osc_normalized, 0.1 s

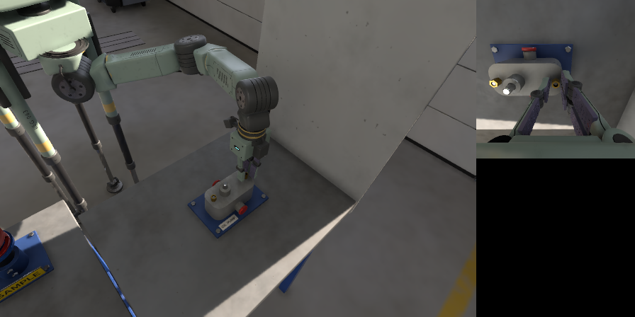R 805 56 930, 0 0 -100, 26 97 0, 19. Base. Camera 1012 -368 1501, -32 59 -74, 83 55 7

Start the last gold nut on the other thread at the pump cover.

[0.000, 0.000, 0.000, 0.000, 0.000, 0.000, 0.55, 0.000, 0.000, 0.000]
